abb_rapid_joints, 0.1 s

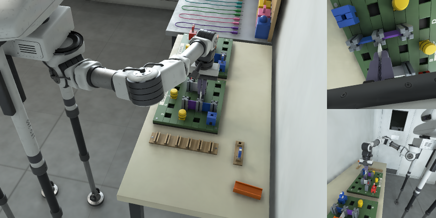R joints 32 106 -94 109 -76 82 -14, 676 182 920, 0 -1 -100, -100 1 0, 3. Torso joints 607. Base. Camera 760 -872 1807, -16 71 -69, 98 22 0
MoveAbsJ [32.1,106.5,-93.5,109.0,-75.7,81.8,-13.8], vmax, fine, tool0;
g_MoveTo 2.9;
Set_torso [607.2];
Set_base [0.0,0.0,0.0];

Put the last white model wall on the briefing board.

MoveAbsJ [31.8,105.4,-95.2,109.5,-77.3,80.5,-13.3], vmax, fine, tool0;
g_MoveTo 0.0;
Set_base [0.1,0.0,0.0];
